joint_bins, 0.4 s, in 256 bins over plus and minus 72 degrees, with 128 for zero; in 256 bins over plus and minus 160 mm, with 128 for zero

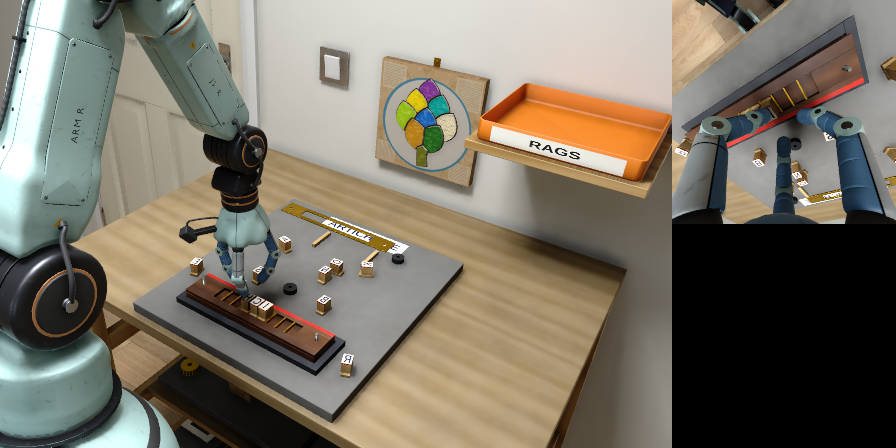R joints 20 12 134 2 27 -31, 300 -127 94, -1 -3 -100, 99 15 -2, 35, tips 0 -26 146, 22 13 146, -22 13 146. Torso joints 272. Base. Camera -491 -450 739, 83 18 -53, 23 -97 4

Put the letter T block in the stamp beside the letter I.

118 140 104 127 140 142 64 128 128 128 128 128 128 128 128 128 128 128 128 128
